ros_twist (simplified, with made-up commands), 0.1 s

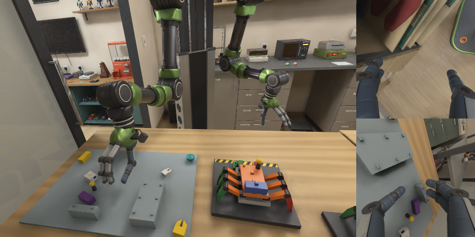R 439 -586 943, 58 -46 -68, 37 -59 72, 42, tips 0 -30 146, 12 29 147, -12 29 147. L 330 221 798, 42 0 -91, -91 0 -42, 126, tips 0 75 145, 12 -74 147, -12 -74 147. Base. Camera 841 -559 1312, -80 35 -48, 44 89 -8

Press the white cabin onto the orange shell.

right_twist: {linear: {x: -0.108, y: -0.079, z: -0.001}, angular: {x: 0.64, y: -0.43, z: -1.00}}
right_gripper: {position: 0.042}
right_thumb: {thumb_x: 0.000, thumb_y: 0.000, thumb_z: 0.000}
right_index: {index_x: 0.000, index_y: 0.000, index_z: 0.000}
right_middle: {middle_x: 0.000, middle_y: 0.000, middle_z: 0.000}
left_twist: {linear: {x: 0.000, y: 0.000, z: 0.000}, angular: {x: 0.00, y: 0.00, z: 0.00}}
left_gripper: {position: 0.126}
left_thumb: {thumb_x: 0.000, thumb_y: 0.000, thumb_z: 0.000}
left_index: {index_x: 0.000, index_y: 0.000, index_z: 0.000}
left_middle: {middle_x: 0.000, middle_y: 0.000, middle_z: 0.000}
cmd_vel: {linear: {x: 0.000, y: 0.000}, angular: {z: 0.00}}
